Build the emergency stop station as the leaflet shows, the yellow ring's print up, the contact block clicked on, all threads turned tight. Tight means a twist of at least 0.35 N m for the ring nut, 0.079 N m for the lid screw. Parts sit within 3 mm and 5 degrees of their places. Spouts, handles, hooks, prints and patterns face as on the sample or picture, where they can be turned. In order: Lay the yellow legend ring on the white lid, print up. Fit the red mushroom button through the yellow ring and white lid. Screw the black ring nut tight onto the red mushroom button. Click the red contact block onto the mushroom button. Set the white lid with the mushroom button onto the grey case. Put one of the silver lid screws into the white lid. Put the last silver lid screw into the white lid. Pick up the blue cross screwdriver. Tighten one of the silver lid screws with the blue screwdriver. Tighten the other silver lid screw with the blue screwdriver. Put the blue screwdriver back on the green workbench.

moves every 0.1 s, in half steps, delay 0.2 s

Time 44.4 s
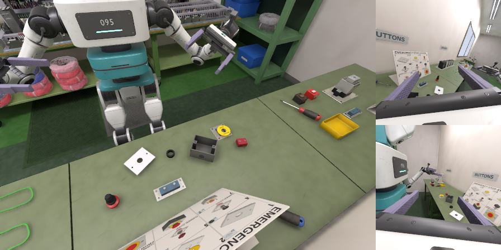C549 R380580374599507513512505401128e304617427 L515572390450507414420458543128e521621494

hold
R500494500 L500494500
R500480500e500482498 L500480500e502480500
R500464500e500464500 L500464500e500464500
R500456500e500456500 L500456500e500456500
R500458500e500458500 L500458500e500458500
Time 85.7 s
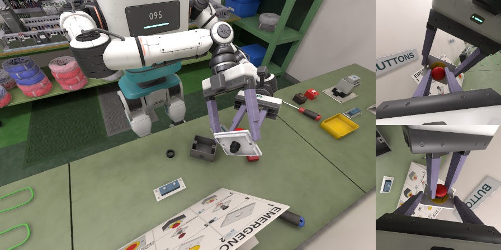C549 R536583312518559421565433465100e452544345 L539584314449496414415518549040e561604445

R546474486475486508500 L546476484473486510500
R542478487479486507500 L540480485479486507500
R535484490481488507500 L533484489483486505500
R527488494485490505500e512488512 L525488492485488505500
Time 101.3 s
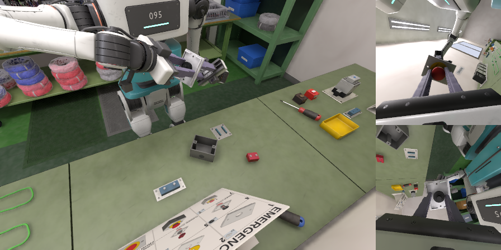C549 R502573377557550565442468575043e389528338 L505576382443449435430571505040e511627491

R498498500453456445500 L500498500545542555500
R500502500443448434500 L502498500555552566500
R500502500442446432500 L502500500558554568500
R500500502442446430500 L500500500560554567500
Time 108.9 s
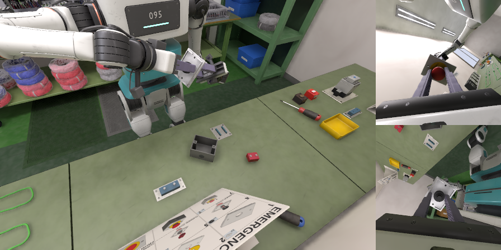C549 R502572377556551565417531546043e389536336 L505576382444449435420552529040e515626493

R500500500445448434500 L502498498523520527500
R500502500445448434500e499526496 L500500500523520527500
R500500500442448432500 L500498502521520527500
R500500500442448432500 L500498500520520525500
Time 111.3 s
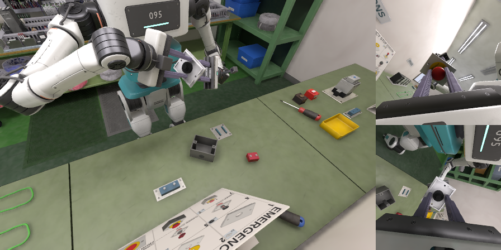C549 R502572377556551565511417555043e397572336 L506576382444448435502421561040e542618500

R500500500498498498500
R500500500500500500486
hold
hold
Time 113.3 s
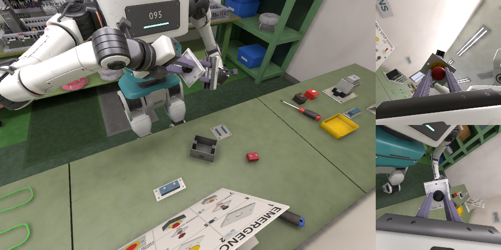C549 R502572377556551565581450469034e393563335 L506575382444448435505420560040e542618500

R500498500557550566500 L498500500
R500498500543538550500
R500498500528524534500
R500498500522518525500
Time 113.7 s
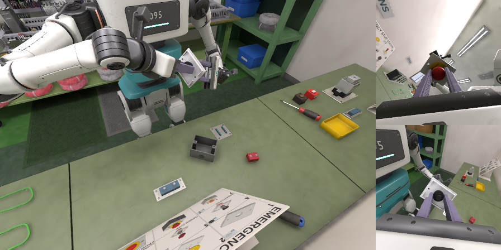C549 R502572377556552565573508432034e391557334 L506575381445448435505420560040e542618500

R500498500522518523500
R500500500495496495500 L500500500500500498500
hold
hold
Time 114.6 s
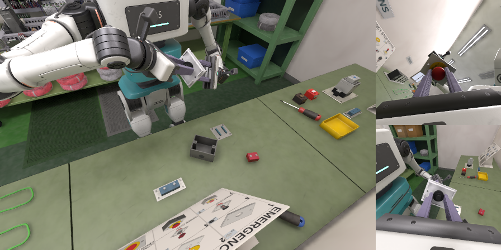C549 R502572377555552565565522427034e392556334 L506575381445448435506419559040e543617500

R500500500533532539500 L500498500495496497500
R500500498522522525500
hold
hold
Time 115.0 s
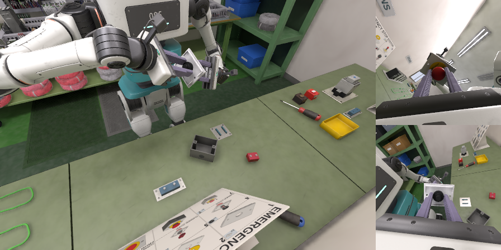C549 R502572377555552565543549424035e391554334 L506576381445448435507419559040e543618500

R500500500503502504510 L500498500497498496500
R500500500503502504509
hold
hold
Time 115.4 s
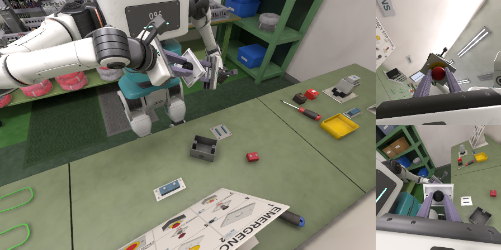C549 R502572377555552565542550425036e391554334 L506575381445448435506419558040e543617500

R498500498
R490492491
R483484481
R472480466498506500500
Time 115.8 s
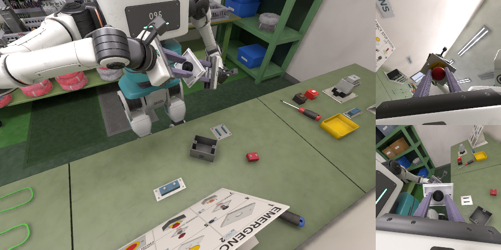C549 R501572376555552565541551425043e390554334 L506575381445448435505420559040e543618500

R464480455494510501500
R464488453490520502500e446482519
R470500452486528502500e439478524
R477508457484532503500
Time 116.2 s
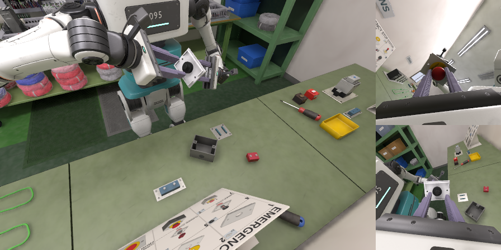C549 R494568367560555558534548419043e382551337 L506575381445448435505420559040e543618500

R483506458483534505500
R485504460483534505500
R487500460485532505500
R490496461487530506500
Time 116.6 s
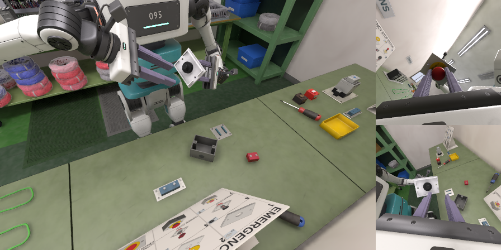C549 R490569358570563534511538408043e370548342 L506575381445448435505420559040e543618500

R492496463487526506500 L500500500
R495494466488520504500
R493492469492516503500
R496492474494512503500
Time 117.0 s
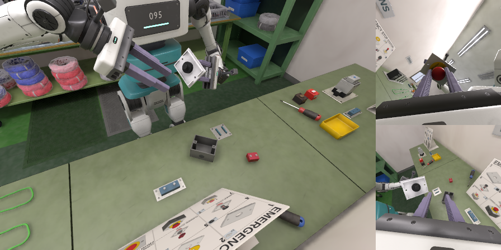C549 R488568350573567514491529405043e367545345 L506575381445448435505420559040e543618500

R499494484494508503500
R499496494
R500498498500502500500
hold
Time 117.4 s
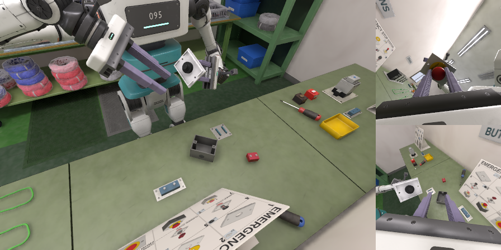C549 R487567346572569506484525405043e367544345 L506575381445448435505420559040e543618500

hold
B501500501
B510500505
B524500512
B534501518
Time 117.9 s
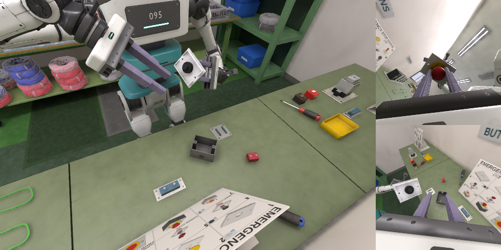C549 R488566346572569506484526405043e369544343 L506575381445448435505420559040e543618500

R503504495 B534501518
B523500512
hold
hold
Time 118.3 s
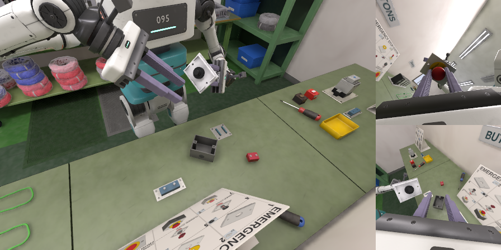C549 R501567336572569510488526404043e381544328 L518576372448448432502420559040e548618493

hold
hold
hold
hold
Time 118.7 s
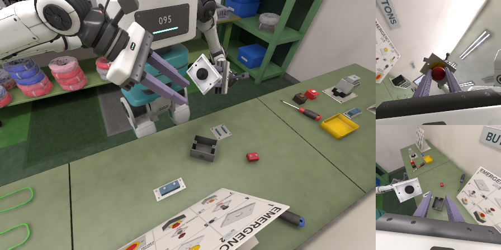C549 R501567336572569510489526404043e381544328 L517575372448448432502420560040e548618493

hold
hold
R508512501498498500500
R516524501498496498500
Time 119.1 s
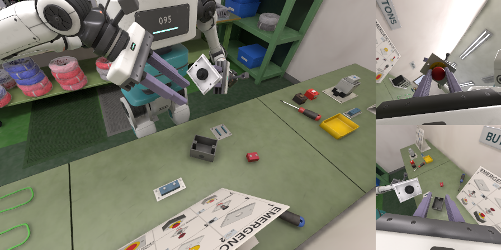C549 R501567336572569510489526404043e381544328 L517575372448448432502420560040e548618493

R527538504498492498500
R535548504496492499509
R547562504496490499500
R556570505493488497500
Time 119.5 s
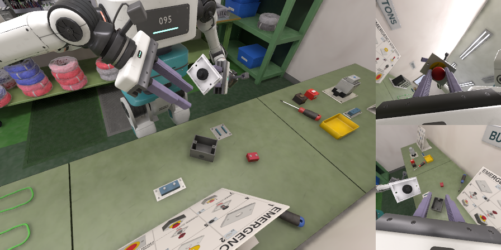C549 R505573336572569512493524403043e385546326 L517575372448448432502420560040e548618493

R562578506493490497500
R564580506491490497500
R568578505491488495500e562528482
R569578503491490495500e566528485
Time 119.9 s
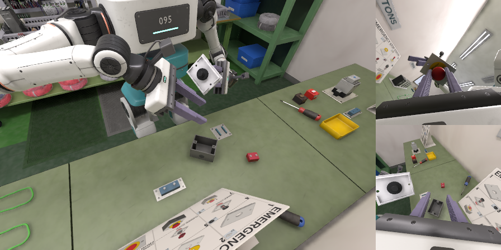C549 R518589337572568515501520402052e396552321 L517575372448448432502420560040e548618493

R569578503491492495500e569532489
R569576503491492495500e570536493
R571576503491492495500e570536497
R573574500489494496500
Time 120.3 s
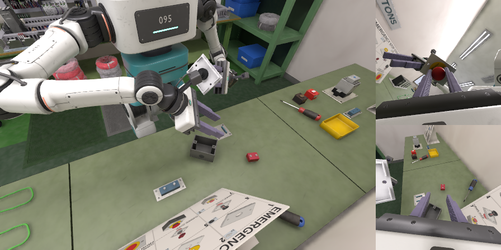C549 R533606339572567516510513401052e411559318 L517576372448448432502420560040e548617493

R575572500489496498500
R575572500491498497500
R573570500493498497500
R569566499493500497500
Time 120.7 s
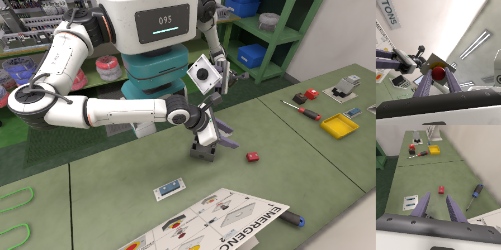C549 R549622339573567515515506401052e428567320 L517575372448448432502420560040e548617493

R561558498493502497500
R552552498
R544544497498502498500
R534536498498502498500
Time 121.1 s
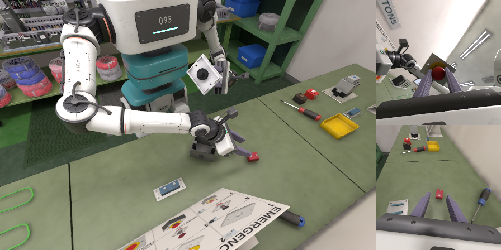C549 R563636340574566513516502401052e442575325 L517575372448448432502420560040e548617493

R524526500498502498500
R514520500
R508510499
hold
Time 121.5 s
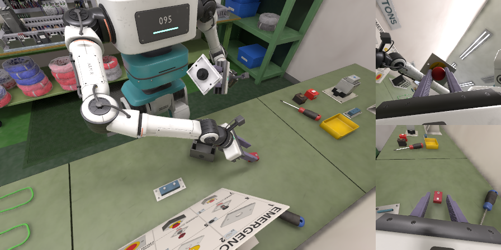C549 R570644340575566512515501401052e447579328 L517575372448448432502420560040e548617493

hold
hold
R507512503
R515524504
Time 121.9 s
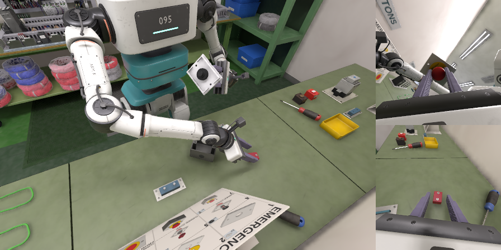C549 R570645339575565511515500401052e448579329 L517575372448448432502420560040e548617493

R519532505498502500500
R520532501
R516528501
R511520502
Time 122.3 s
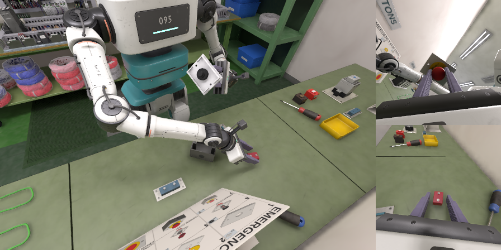C549 R574651340575566510514500401052e452583332 L517575372448448432502420560040e548617493

hold
R502502500
R500500498500500500460
R500500500500500500460
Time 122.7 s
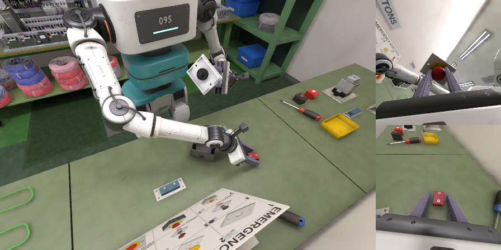C549 R576653340575566510514499401052e454584334 L517575372448448432502420560040e548617493

R500500500500500500460
hold
R500500500500500500460
R500500500500500500490
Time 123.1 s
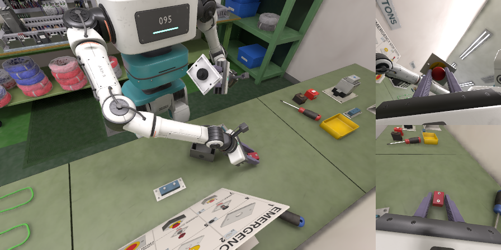C549 R576653340575565510514500401031e454584334 L517575372448448432502420560040e548617493

R500500500500500500490
R500500500500500500490
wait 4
R500488500
R500472500
R496454499502500500500e491470479 L500500498
R489440498506500497500 L497502496500500502500
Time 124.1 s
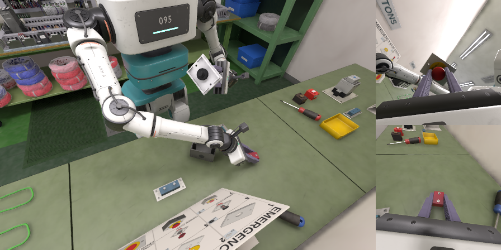C549 R576652340575566510514500401030e454583333 L517575372448448432502420560040e548617493

R470434491509502494500 L494506487503500504500
R449430486513502490500 L489510480503498506500
R434428480514502488500 L486512474503498506500
R428428479518502487500 L485514472503500508500
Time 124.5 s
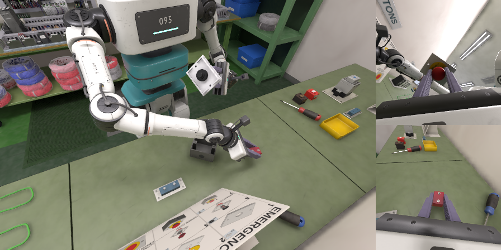C549 R571639339577563512513504401030e444577326 L517577370449448431503419559040e546619491

R426430482520502487500 L487514472505500507500
R424432482522502484500 L487514470505500507500
R424432480524502484500 L485512470506502509500
R422434480526502484500 L485514470506502511500
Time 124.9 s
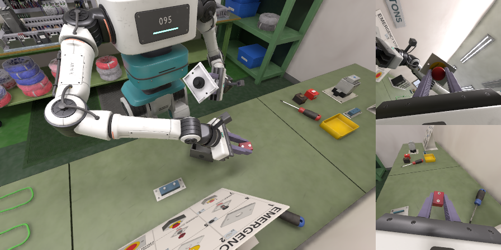C549 R555623334583553518511515402030e422575321 L514580364452448429507418556040e543622486

R422434480525500482500 L485514470506502511500
R420434481527500481500 L485514470506502509500
R420434481530498483500 L485514470506502509500
R420436483530498483500 L485514470506504511500
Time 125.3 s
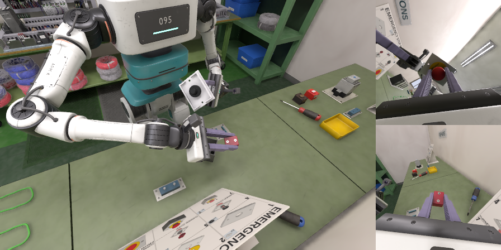C549 R538609330589538525513532406030e401578325 L510583357455447428515416552040e540625480

R418436483527498481500 L485514468506504513500
R416436483528496483500 L485514468506504511500
R419438487528494483500 L485514470506504509500
R423444488526496486500 L487514470506504509500
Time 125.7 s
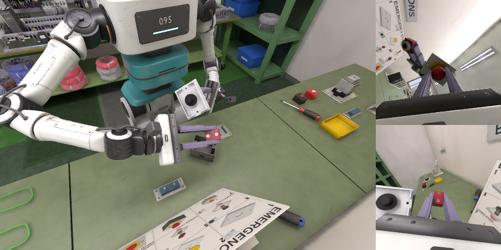C549 R520595326592521532519549415030e385580331 L507586351458447427524416548040e537627474

R430452491524496488500 L487512472506504509500
R439458498520496489500 L488510476504504510500
R450470504516496489500 L489510480503504508500
R461480512513496492500 L491508483503504506500
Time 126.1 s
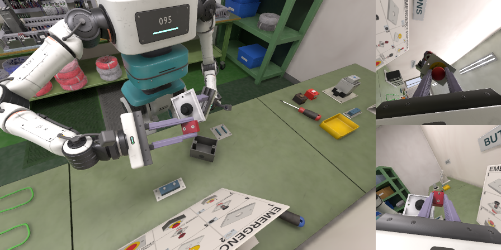C549 R503583324593505537526562426030e375577337 L504589344459447426531416544040e534628469

R479494518509496494500 L494504489
R495504517506498497500 L497500494500502502500
R502504512
hold
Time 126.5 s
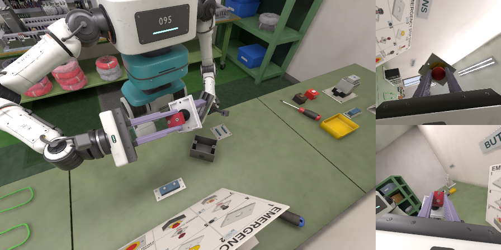C549 R497580327592497540532566432030e371576339 L502591341460446426535416542040e533628466

L500500500
hold
hold
R503504504502500500500
R506506509
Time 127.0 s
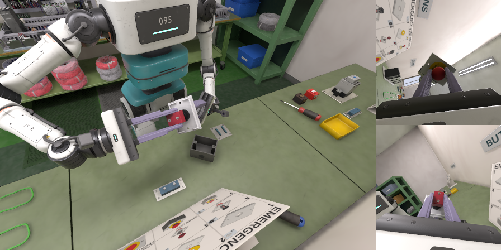C549 R497580328592496540532567433030e371576340 L502591341459446426535416541040e533628466

R506508511e504498497
R506508511
R504506510
R503506508
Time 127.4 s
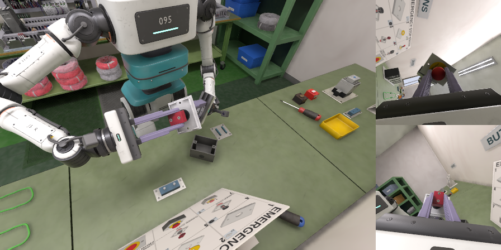C549 R498581330592496540532567433030e371576340 L502591341459446426535416541040e533628466

R503502504
hold
hold
R501502504
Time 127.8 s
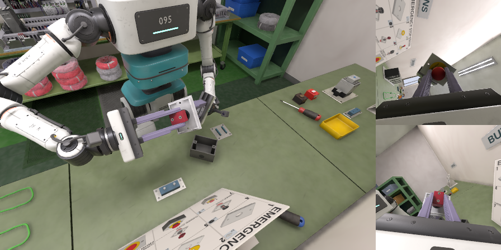C549 R499582331592496540532567433030e371576340 L502591341459446426535416541040e533628466

R503506508
R506508509500498500500
R506508511
R507510515
R507512517
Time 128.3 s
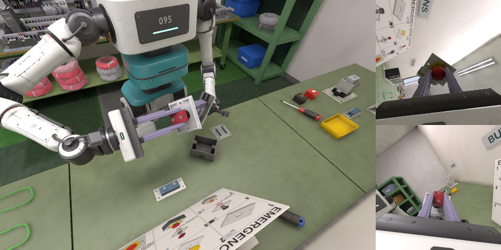C549 R499583331592496540532567433030e371577340 L503591341459447426535416541040e533628466

R509512519500498500500
R509512521
R507510521
R507508519
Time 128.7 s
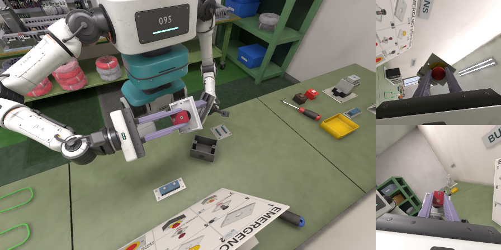C549 R500584332592495539532567433030e371578340 L503592342460447426535416541040e534628467

hold
hold
R504504512
R501500506
R498496500
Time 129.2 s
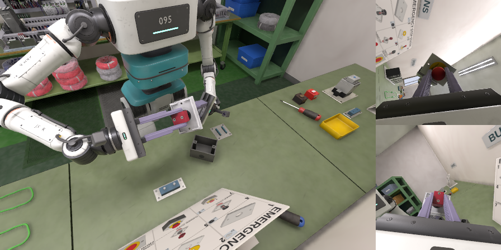C549 R500584332592495539532567433030e371578340 L503592342459447426535416541040e534628467

R497494496
R497494494
R497494492
R497494492
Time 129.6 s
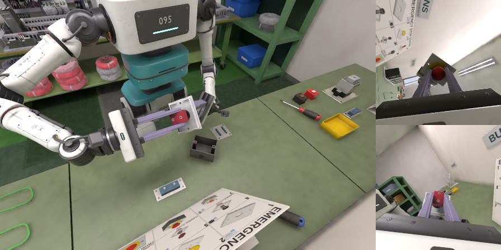C549 R499583331591496540532567433030e371577340 L502591341459447426535416541040e533628466

hold
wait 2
R500500500
R502504502500500500516
hold
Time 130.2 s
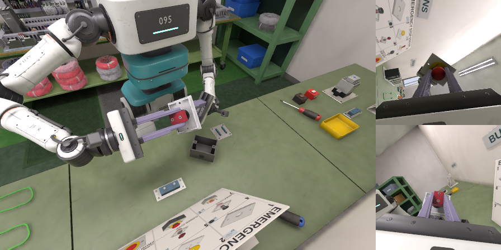C549 R499582331591496540533567433030e371577339 L502590340460447426535416541040e533628466

R500502502
hold
hold
hold
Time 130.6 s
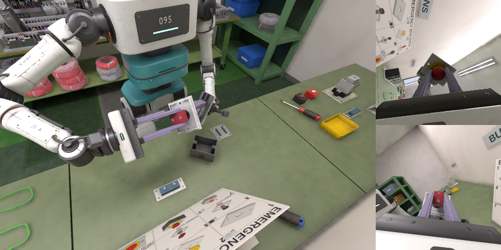C549 R499583331591496540532567433041e371577340 L502591341459447426535416541040e533628466

R498500498
R487500494
R474500488
R457502483
